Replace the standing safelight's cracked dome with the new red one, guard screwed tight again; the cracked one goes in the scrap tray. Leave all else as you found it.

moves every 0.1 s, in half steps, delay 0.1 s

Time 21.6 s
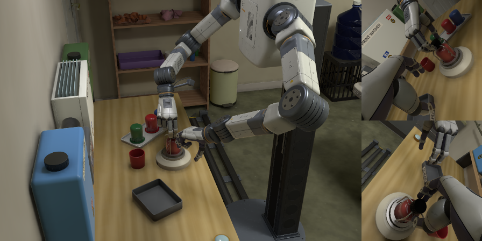C531 R490714591500600501500501400039t515520624i523574625m506574626r490541565l479540559e508660692 L506711552469595511567530432067t515494624i524412625m506413626r490460566l478461560e578626476

R501500496500606502500
R501500496500610502500
R500498498500612502500
R500498500502612500500
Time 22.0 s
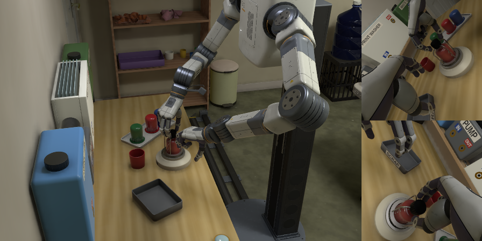C531 R490714591501600500431500428039t515520624i523574625m506574626r490540566l478539560e526673690 L506711552469595511567530432067t515494624i524412625m506413626r490460566l478461560e578626476

R498500500502608500500e579546402
R500504498501588502500
R502506499501562502500t500503500i500496500m500496500
R500506500502536500500t500504500i500495500m500495500
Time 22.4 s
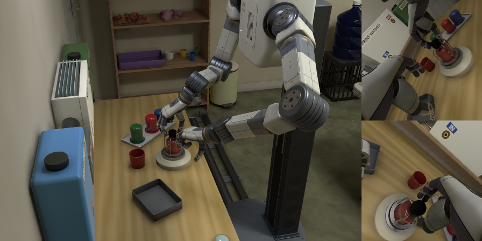C531 R490714591500600499401500488039t515520624i523574625m506574626r490540566l478539560e542683673 L506711552469595511567530432067t515494624i524412625m506413626r490460566l478461560e578626476

R500504500502518500500t500504500i500495500m500494500
Rt500504500i500495500m500494500
Rt500499500i500495500m500494500
Ri500495500m500494500
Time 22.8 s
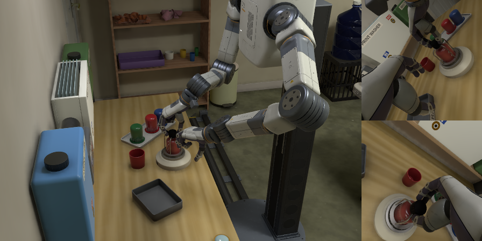C531 R490715591500600499400500501029t515523624i523567625m506568626r490540566l478539560e546684667 L506711552469595511567530432067t515494624i524412625m506413626r490460566l478461560e578626476

Ri500495500m500494500
R502502499500480498500i501500500m500494500
R504502499500452498500m500494499e471490551
R504504499500424498500t500506500i500496499m500498499
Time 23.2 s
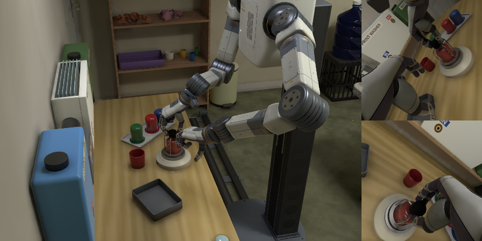C531 R489714591500600500400500492028t515521624i524565626m506563626r490540566l478539560e545683668 L506711552469595511567530432067t515494624i524412625m506413626r490460566l478461560e578626476

R504504499500404498500t501512498i499492498m500495497r500500497l501501498
R504502499500394498500t501518496i498489497m500492496e419454592
R504502499500394498500r500500497l501501497
R504502499499390498500t501515496i498489497r500500497
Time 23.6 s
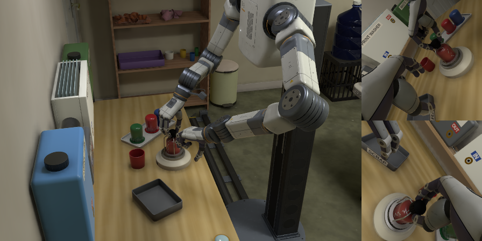C531 R489715591500600501427500432024t515524624i524565626m506563625r490540564l479540558e532677685 L506711552470595511567530432067t515494624i524412625m506413626r490460566l478461560e578626476

R506502501499392498500r500500497l500500498
R505502503499394498500r500500497l500500498
R503502503500396498500r500500497l500500498
R503502505500396498500
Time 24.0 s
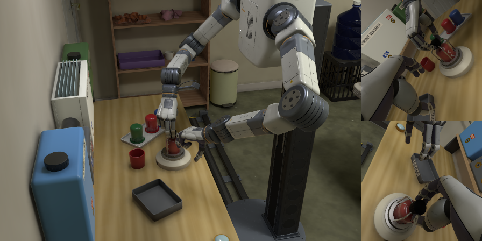C531 R489715590500600500494500400024t515525624i524565626m506563625r490540560l479540555e512663693 L506711552470595511567530432067t515494624i524412625m506413626r490460566l478461560e578626476

R503502505500394500500r500501497l500501498
R503502507500394500500
R501502506500392498500
R501502506500392498500r500501499l500501498
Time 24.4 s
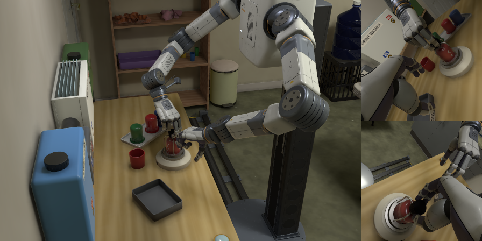C531 R490714590499600500564501423024t515525624i524565626m506563625r490541558l478541553e500654684 L506711552469595511567530432067t515494624i524412625m506413626r490460566l478461560e578626476

R499502506500390500500
R499502506500392500500
R496502507502390500500r499501499
R497500505502390500500
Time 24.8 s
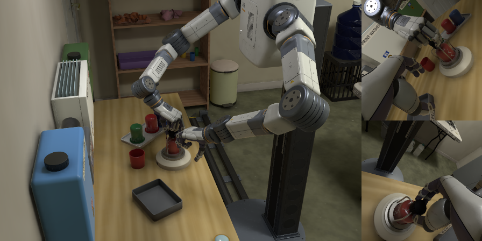C531 R490714590500600499599500489024t514525624i524565626m506563625r490542557l478542551e494649665 L506711552469595511567530432067t515494624i524412625m506413626r490460566l478461560e578626476

R495500505502394500500
R495500505502406500500e497470434
R493500504502420500500
R493500503500450500500
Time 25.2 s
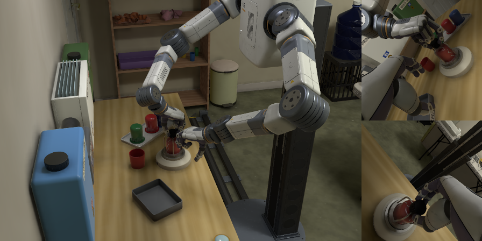C531 R491714590500600500582500557024t514525624i524565626m506563625r489542556l478542551e493644647 L506711552469595511567530432067t515494624i524412625m506413626r490460566l478461560e578626476

hold
R493502503500494502500
hold
hold
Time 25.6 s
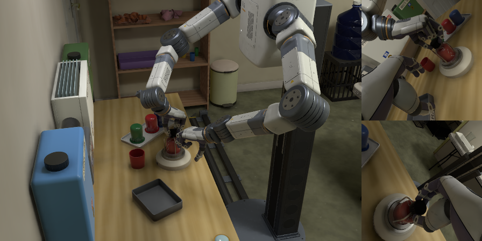C531 R491714591500600500572500569024t514525624i524564626m506563625r489542556l478542551e493642644 L506711552469595511567530432067t515494624i524412625m506413626r490460566l478461560e578626476

R493502503500504500500t502510498i499493498m500494498
R493500503500508500500t501502500i500498500m500499500
R493498503500520500500t500498500i500502500m500502500
R494494501500538500500t500497500i500504500m500504500
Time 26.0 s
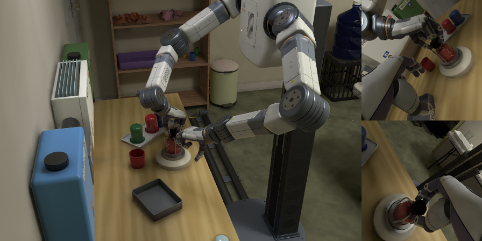C531 R491714591500600500575500566026t513524624i524565626m506564625r489542556l478542551e493642644 L506711552469595511567530432067t515494624i524412625m506413626r490460566l478461560e578626476

R496496501500568502500t501494500i500509500m500508500r500500501l500500501
R498498501500592502500t501496500i499509499m500508499r500500503l500498504e497520565
R500500502498606500500t501499500i499505499m500507499r500499503l500499503
R500498500498608500500m500503500r500498507l501498505
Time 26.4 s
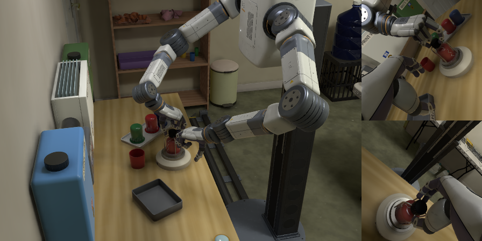C531 R490714591499600501598501518040t514519624i524574625m506573625r490542558l478540553e493645653 L506711552469595511567530432067t515494624i524412625m506413626r490460566l478461560e578626476

R500500500498608500500i500499500m500500501l501500503e515528600
R500500500500610500500m500499500r500500504l500501503
R502500500498610500500m500499500r500500502l500500502
R502500500498608500500r500500502
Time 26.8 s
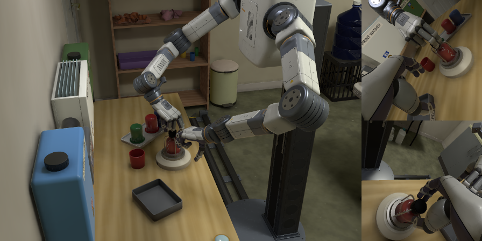C531 R490714591500600501582501443039t514520624i524574625m506574625r490540564l478540557e496651673 L506711552469595511567530432067t515494624i524412625m506413626r490460566l478461560e578626476

R502500500498608500500
R502498499498604501500l501500501e547530569
R502500499500604502500l501500501e564546550
R500500498500604500500
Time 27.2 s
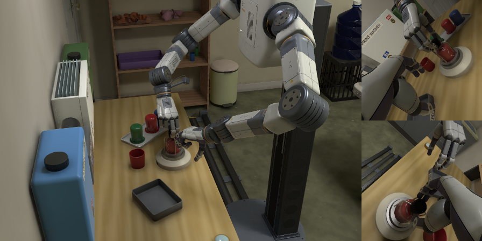C531 R490714591500600501519501402039t514520624i524574625m506574625r490540566l478540559e504656690 L506711552469595511567530432067t515494624i524412625m506413626r490460566l478461560e578626476

R500500498500606500500e584564508
R500500498500606502500
R500500498500608502500
R500500498500610502500
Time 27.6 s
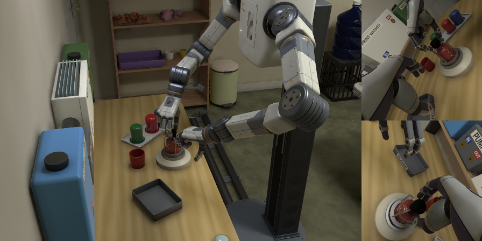C531 R490714591501600500446501416039t514520624i524574625m506574625r490540566l479540559e521669692 L506711552469595511567530432067t515494624i524412625m506413626r490460566l478461560e578626476

R500500498501612502500
R500500498504608501500e565540407
R502502499502588500500
R502506499501560502500t501503500i500497500m500496500
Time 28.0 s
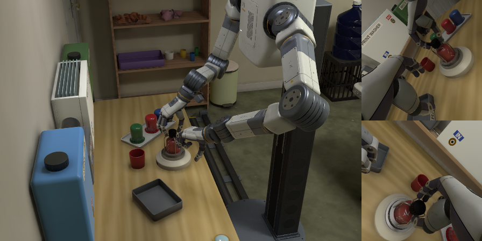C531 R490713591501600499402501478039t514520624i524574625m506574625r490540566l479540559e539681677 L506711552469595511567530432067t515494624i524412625m506413626r490460566l478461560e578626476

R502508500502534500500t501504500i500496500m500495500
R500502500502516500500i500496500m500495500
Rt500503500i500496500m500495500
R500500500502502500500t500503500i500501500m500495500
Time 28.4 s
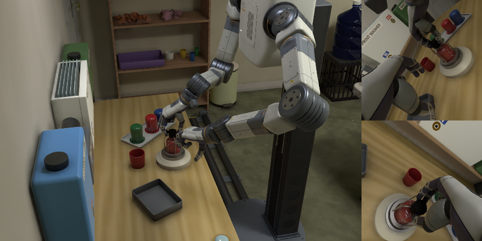C531 R490714591500600499400500500031t515523624i524570625m506569625r490540566l479540559e544683668 L506711552469595511567530432067t515494624i524412625m506413626r490460566l478461560e578626476

Rt500499500m500495500
R500502500500498500500m500495500
R500502500500478500500t500505499i500496500m500498499
R502500500500452498500t501511498i499494499m500496498r500500497l500500498e467490552
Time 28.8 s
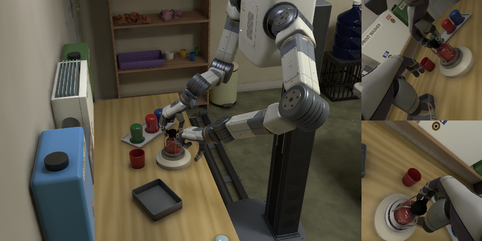C531 R490714591500600500400500499031t515522624i524571625m506565626r490540566l479540559e544683668 L506711552469595511567530432067t515494624i524412625m506413626r490460566l478461560e578626476

R502500500500424498500t500510498m500497498
R500502500500402500500t500509499i499493499m500495498l501500497
R500502500500392500500t500510498i499492498r500500497
R502502500500388498500t500512497i499491498m500494497l501501498e405432578
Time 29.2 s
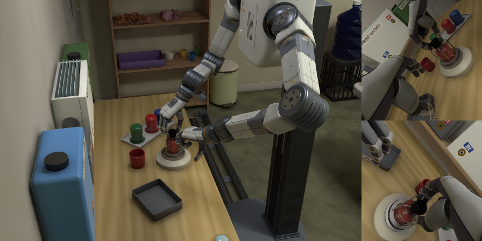C531 R490714591500600500417500444028t516525624i524570626m506565625r490540563l479540557e534679682 L506711552469595511567530432067t515494624i524412625m506413626r490460566l478461560e578626476

R502502500500388498500t500514497m500493497r500500497l500500498
R501502502499388498500t501515496i499489498m500492497r500500497l500500498
R501502504499392498500l500500498
R499502504500396498500r500501497l500501498e422438483
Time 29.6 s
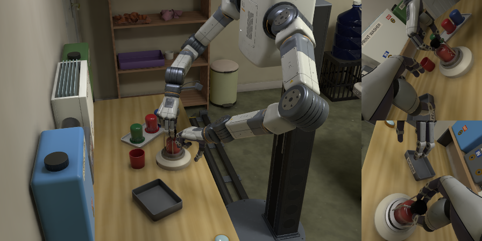C531 R490714590500600500483500402027t515525624i524571626m506565625r490540560l479540554e515664694 L506711552470595511567530432067t515494624i524412625m506413626r490460566l478461560e578626476

R500502502502396499500i499489497l500501498
R500502502502394500500 L500500500
R499502504500392500500
R499502504500388500500r500501499l500501499
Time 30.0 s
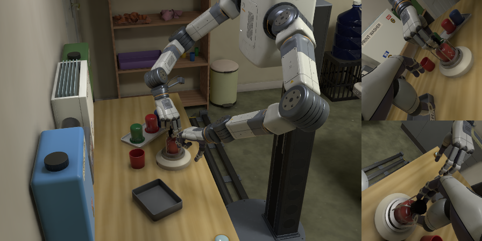C531 R490714590500600500554500416027t515526624i524571626m506565625r490541557l478541552e501654687 L506711552469595511567530432067t515494624i524412625m506413626r490460566l478461560e578626476

R499502504502386500500
R499502504502388500500t501515496i499488497m499490496r500501499
R500500502502388500500i499494499r500501499
R500500502502390500500
